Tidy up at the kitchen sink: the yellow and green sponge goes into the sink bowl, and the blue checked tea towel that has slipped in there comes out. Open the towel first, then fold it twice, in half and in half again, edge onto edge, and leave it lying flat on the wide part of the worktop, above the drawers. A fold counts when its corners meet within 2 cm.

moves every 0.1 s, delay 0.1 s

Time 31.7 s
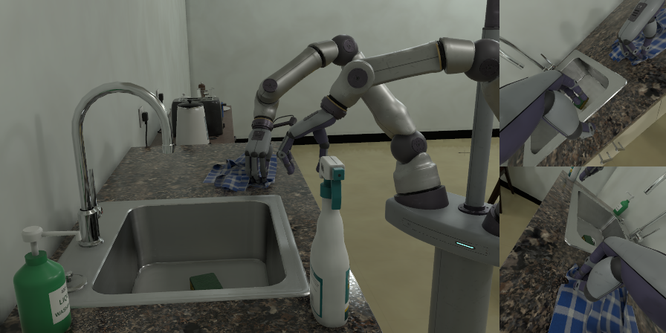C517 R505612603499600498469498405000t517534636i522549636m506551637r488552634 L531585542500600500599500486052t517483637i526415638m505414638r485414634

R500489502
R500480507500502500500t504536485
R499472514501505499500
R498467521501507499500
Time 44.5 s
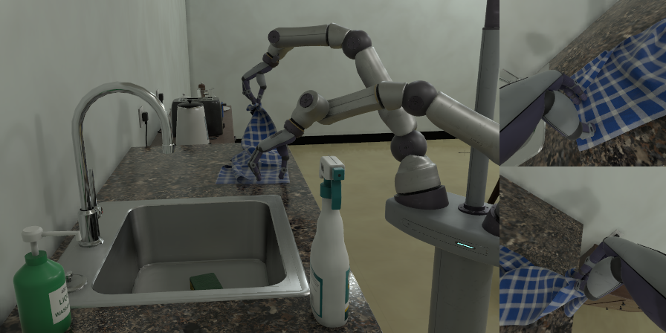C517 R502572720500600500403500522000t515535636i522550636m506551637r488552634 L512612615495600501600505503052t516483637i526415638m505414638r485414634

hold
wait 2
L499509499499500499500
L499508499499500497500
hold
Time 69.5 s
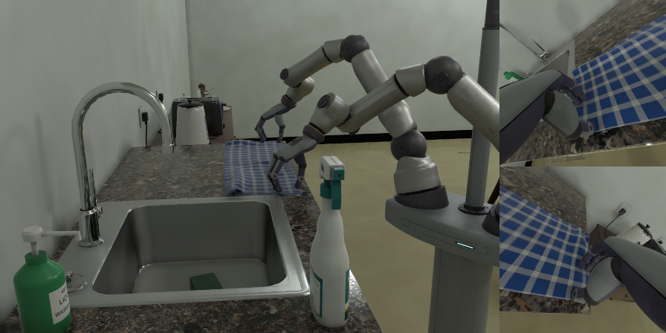C517 R518612734498600501404498527047t516520637i525584638m506584638r485584634 L523612590495600499596505528047t517480636i525416638m505416638r485415634

hold
Rt500496501
Rt500500501i500498500m500498500r500497500 Lt500498500i500503500m500502500r500503500
Rt500503500i500495500m500496500r500495500 Lt500495500i499506500m500505500r500505500
Rt500504500m500496500
Rt500504500i500495500m500496500r500495500 Lt500495500i499506500m500505500r500505500
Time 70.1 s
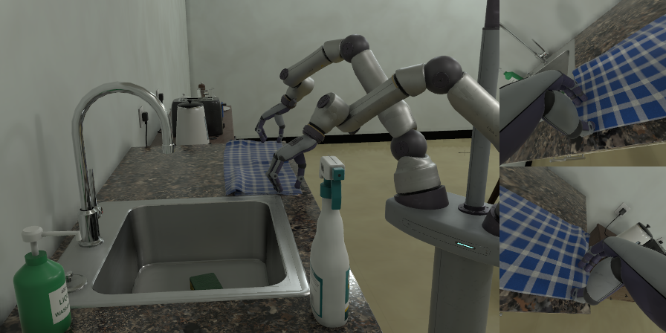C517 R518612734498600501404498527043t516521637i525580638m505581637r486581634 L523612590495600499596505528042t516478637i525420638m506420638r486419634

Rt500504500i500495500m500496500r500495500 Lt500495500i499506500m500505500r500505500
Rt500504500m500496500r500495500 Lt500495500i499506500m500505500r500505500
Rt500505500i500495500m500496500r500495500 Lt500495500i499506500m500505500r500505500
Ri500495500m500496500r500495500 Lt501495500i499506500m500504500r500505500
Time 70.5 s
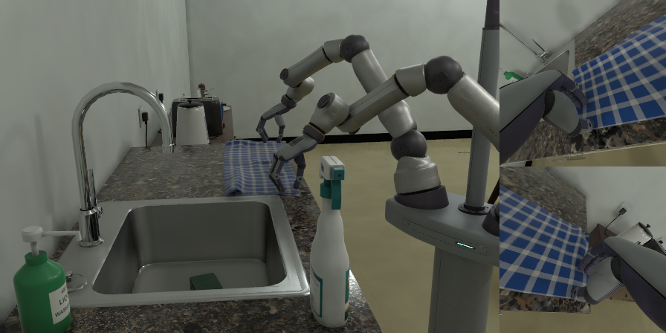C517 R518612734498600501404498527037t516523637i525575638m506577637r486575634 L523612590495600499596505528032t516474637i524427638m506425638r486424634

Rt500505500i500495500m500496500r500495500 Lt501495500i499506500m500505500r500505500
R499504500t501505500i500495500m500496500r500495500 Lt501494500i499506500m500504500r500505500
Rt501506500i500495500m500496500r500495500 Lt501494500i499506500m500505500r500505500
Rt501506500i500495500m500496500r500495500 Lt500494500i499506500m500505501r500505500
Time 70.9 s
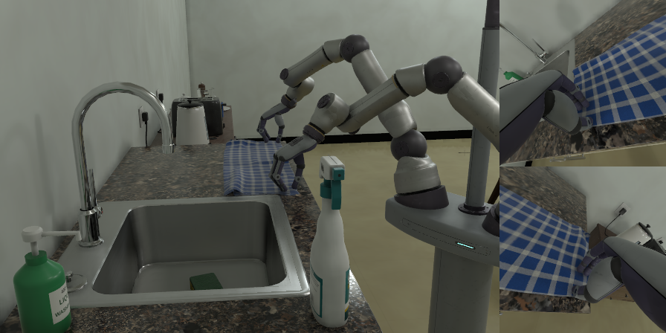C517 R518612734498600501404498527028t516526637i524570638m506572637r487569634 L523612590495600499596505528020t516469637i524434638m505431638r487431634

Rt500506500i500495500m500496500r500495500 Lt500494500i499506500r500505500
Rt500506500i500495500m500496500r500495500 Lt500494500i499506500m500505500r500505500
Rt500507500i499495500m500496501r500495500 Lt500494499i499506499m500506499r500505500
Rt500507500i499494500m500496501r500495500 Lt501494499i499506498m500507499r500505500
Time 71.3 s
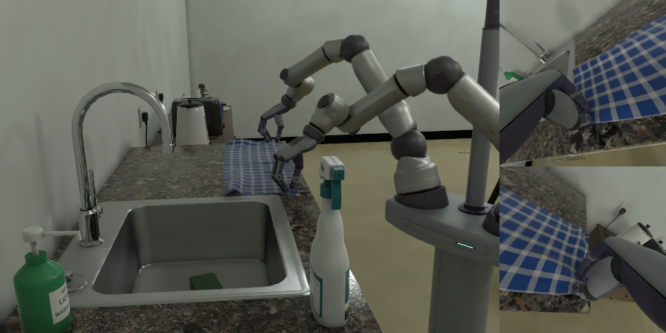C517 R518612734498600501404498527017t516531637i524564638m505566638r487562634 L523612590494600499596506528006t516462637i523443639m505437638r487438634

Rt501502499i499493499m500495500r500495500 Lt501494500m500506500r500505500
Ri499493499m500494499r500495500 Lm500505500r500505500
Ri499494499m500494499r500495500 Lt501493500i500501500m500506500r500505500
Ri500496499m500495500 Lt501492499m500506499r500504500
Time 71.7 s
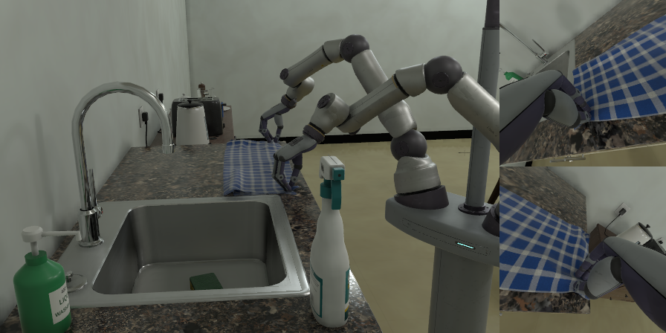C517 R518612734498600501404497527008t516534637i523556638m505560638r488556634 L523612590494600499596506528000t516459638i523447637m505442639r488444634

Ri500497499m500495500 Lt501491499m500503499
Rm500495500 Lt502489497i500504499m500504498
Rt501507499i500498499m500499499 Lt503475490i499512495m500508496
Rt502522494i499490496m500495497 Lt505463482i498520491m500513494
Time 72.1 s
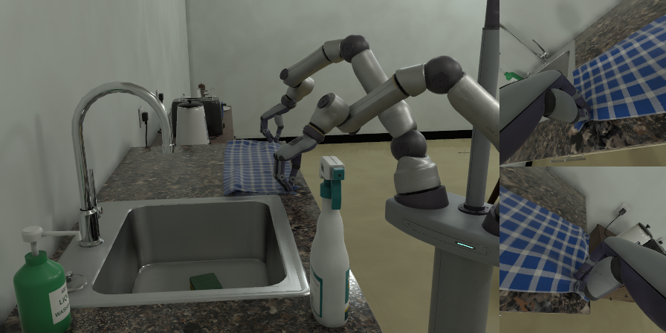C517 R518612734497600501404497527005t516533636i523554637m506555638r488553634 L523612590494600499596506528000t515457638i523445638m505444639r488447634

Rt504534487i499482492m500491495 Lt506460479i498523489m500514492
Rt505535484i498481490m500489494 Lt506463480
Rt505535484i498480490
Rm500488494 Lt507463480
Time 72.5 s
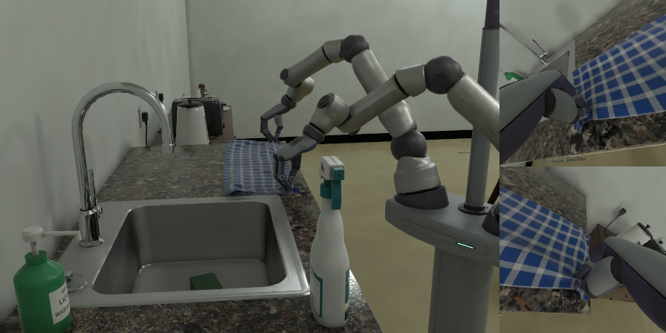C517 R518612734497600501404497527000t516538636i522551637m506555637r488553634 L523612590494600499596506528000t514453637i523447638m505446638r488447634

Rt505535484
Rt505536483i498480489m500487493
hold
Rm500487493
L500503499
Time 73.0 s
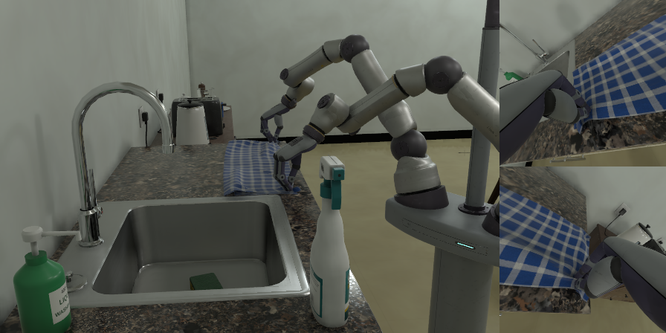C517 R518612734497600501404497527000t516539636i522551637m506554638r488553634 L523612590494600499596506528000t514453637i523447638m505446638r488447634

R499500500 L500500499
R499496500 L500496499
R500489500 L500490500
R500482500 L500485500
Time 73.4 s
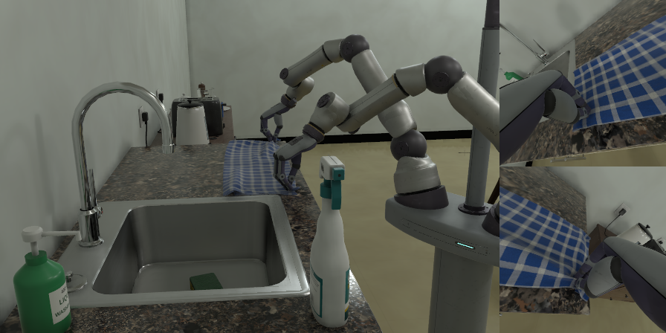C517 R518610734497600501404497527000t516539636i522552637m505553638r488553634 L523610590494600499596506528000t514452637i523447638m505446638r488447634

R500477500 L500484500
R500475500 L500485500
R500477500 L500488501t502500500i500498500m500498499r500496500
R500484500 L500491500
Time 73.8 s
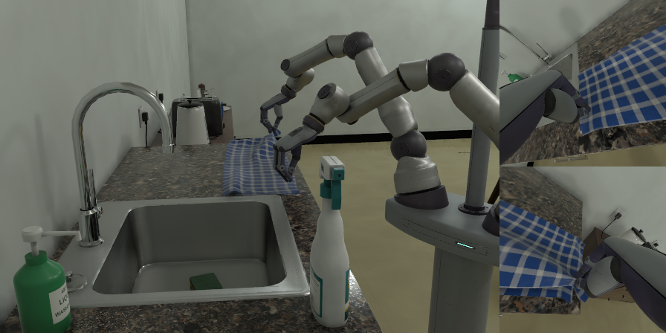C517 R518601734497600501404497527000t516539636i522552637m506553638r488553634 L523605590494600499596506528000t514452637i523446638m505446638r488447634

R500492500 L500496500t502499500m500499500
Lt504477490i499514494m500507496
Lt503478491i499513495m500507497
Lt502487495i499508497m500504498
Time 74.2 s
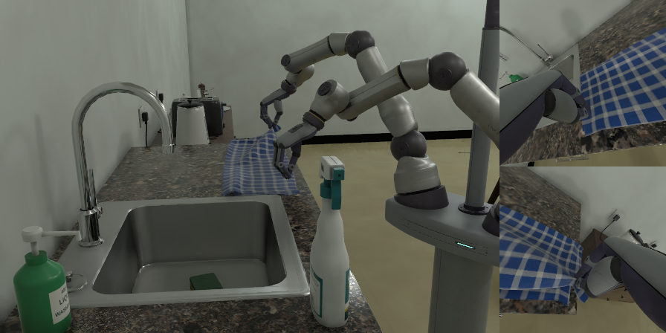C517 R518598734497600501404497527000t516539636i522552637m505553638r488553634 L523603590494600499596506528000t515452636i523444638m505444638r488443634

Lt502494497i500505498m500502499
Lt501500500i500501500m500501500
Lt501499499i500501499
hold
L499501500t501504500i500495501m500494501r499493501
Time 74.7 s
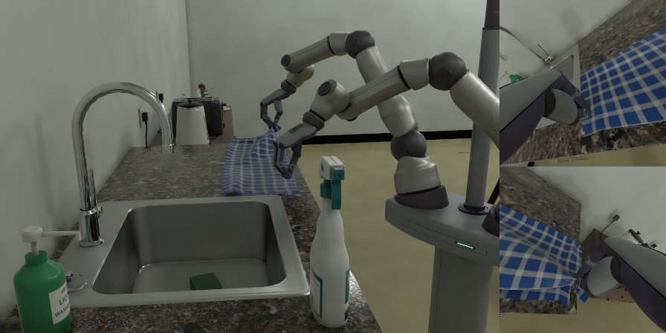C517 R518598734497600501404497527000t516539636i522552637m506553638r488553634 L523603590494600499596506528000t515454636i523443638m505444638r488443634

L499502500t500518501i502483502m500485501r499484501
L499503500t500526501i502476501m500475501r498480500
L499504501501500499500t500523500i502479499m500482499r498480499
L498504501m500487498
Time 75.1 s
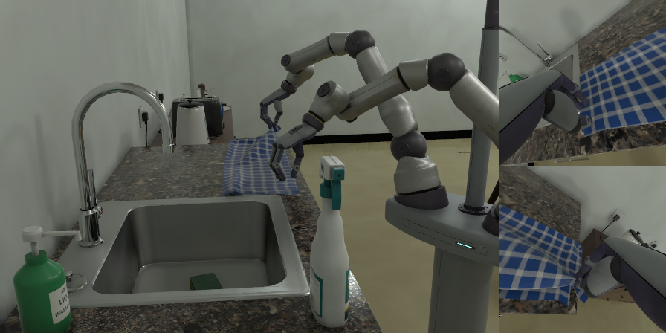C517 R518598734497600501404497527000t516539636i522552637m506553638r488553634 L523604590495600499596505528039t516477637i525420639m505422639r486422634

L498504500t501505499
L499504500m500497500
L499504501501500500500t501500500i500501499
L498504501
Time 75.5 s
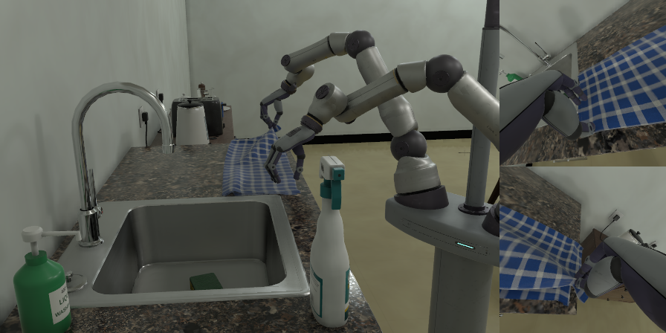C517 R518598734497600501404497527000t516539636i522552637m506553638r488553634 L522606590495600500596505528049t516482636i525416638m506416638r485416634

L498505500501500500500
L499504500
L499504500
L498504501501500500500
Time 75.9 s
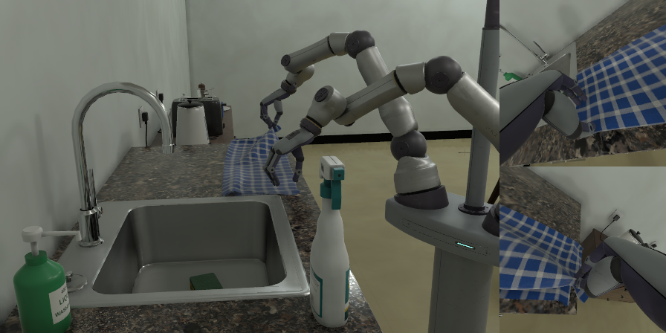C517 R518598734497600501404497527000t516539636i522552637m506553638r488553634 L521608590495600501596504528048t517481637i525417638m505416638r485416634

L498504501
L498504500
L499505500
L499507500501501499500
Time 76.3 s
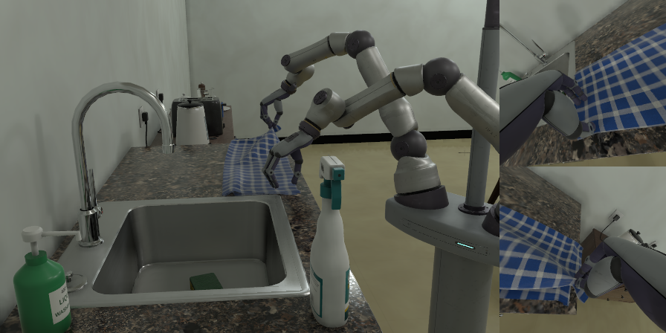C517 R518598734497600501404497527000t516539636i522552637m505553638r488553634 L521610590495600502596504528048t517481637i525417638m505416638r485416634

L500509500
L500508500500500500500
L500506500
L500504500
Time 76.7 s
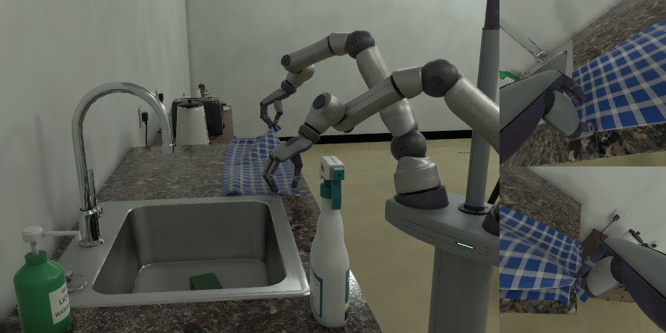C517 R518598734497600501404497527000t516539636i522552637m506553638r488553634 L521612591496600502596503528048t516481637i525417638m506416638r485416634

Lt500499500
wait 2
Lt500495501i500504501m500505500r500505500
L499504500499500499500
Lt500495500i500504500m500506500r500505500
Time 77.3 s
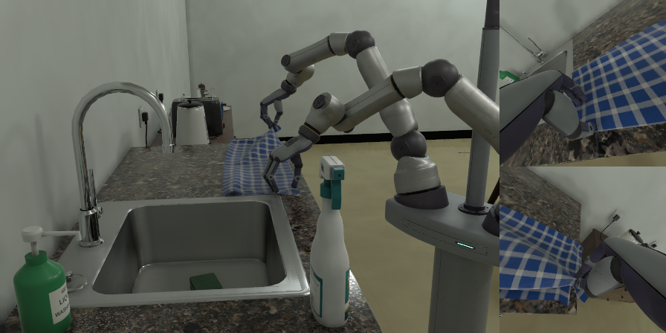C517 R518598734497600501404497527000t516539636i522552637m506553638r488553634 L521612591497600502596503527044t516480637i525420638m506420638r486420634

Lt500494500i499506500m500506500r500505500
Lt500494500i499506500m500506500
Lt500495500i499505500m500505500r500504500
Lt500494500i499506500m500506500r500504500
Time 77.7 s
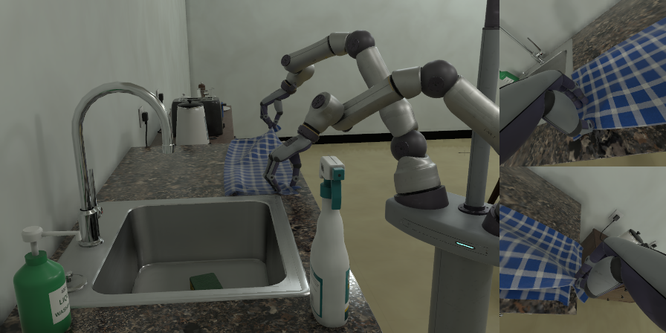C517 R518598734497600501404497527000t516539636i522552637m505553638r488553634 L520612591497600502596502527034t516476637i524426638m505426638r486425634

Lt500493500i499506500m500506500r500504500
Lt500493500i499506500m500506500r500504500
L500505500t500492500i499506500m500506500r500504500
Lt500492499i499506499m500506499r500504500
